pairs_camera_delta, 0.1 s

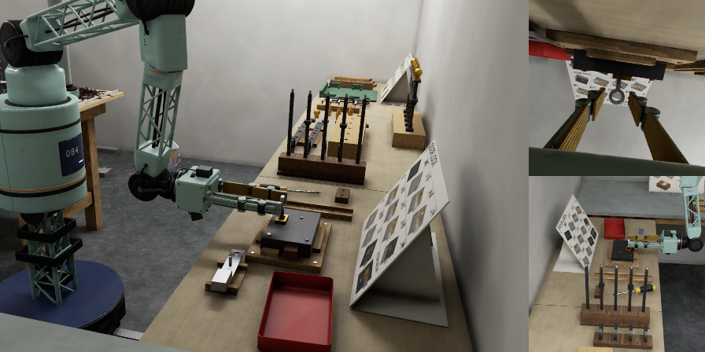R 25 65 1223, 97 16 -19, 23 -34 91, 58. Base. Camera 1362, 4 -93 -35

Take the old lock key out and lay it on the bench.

position x=+0 y=+0 z=+0 grip=-40 | base forward=+0 left=+0 turn_left=+0.0
